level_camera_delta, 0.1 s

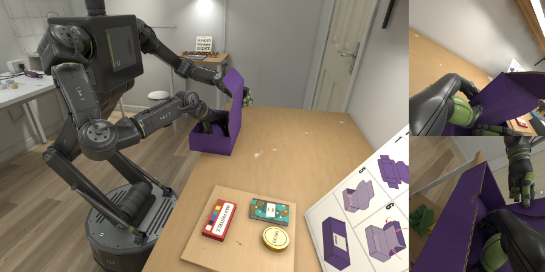R 56 447 791, 40 90 -18, 48 -4 87, 83, tips 8 -5 123, 15 92 125, 3 94 125, -13 94 122, -28 96 107. L 136 335 881, -21 20 -96, -98 -1 21, 1, tips 16 -44 120, 23 -60 124, 6 -60 123, -11 -43 56, -22 -42 51. Base. Camera 1241, -1 48 88, 100 1 0

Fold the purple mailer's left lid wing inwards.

R496519497500498504496t506505502i506501501m500500500r500500500l500500500 L499501517500501500499t501497499i500502499m500502499r500500500l501500500 B500500499
